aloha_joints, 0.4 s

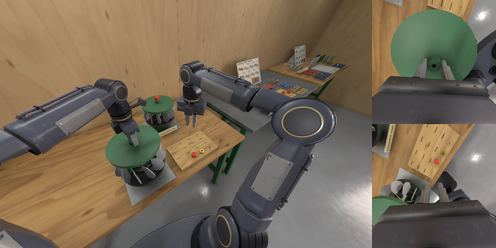R joints 12 17 38 80 -29 95 65, 441 -199 299, 0 0 -100, -64 -77 0, 20. L joints -15 28 24 76 -27 91 -25, 452 59 275, 0 0 -100, -91 -41 1, 35. Torso joints 503. Base. Camera 52 -30 672, 70 -26 -66, -35 -94 0
[-0.265, 0.494, 0.422, 1.334, -0.464, 1.581, -0.431, 0.32, 0.209, 0.303, 0.663, 1.396, -0.500, 1.658, 1.130, 0.18, 0.503, 0.000, 0.000, 0.000]

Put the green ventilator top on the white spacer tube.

[-0.260, 0.498, 0.419, 1.362, -0.467, 1.550, -0.425, 0.00, 0.209, 0.303, 0.663, 1.396, -0.500, 1.658, 1.129, 0.18, 0.503, 0.000, 0.000, 0.000]
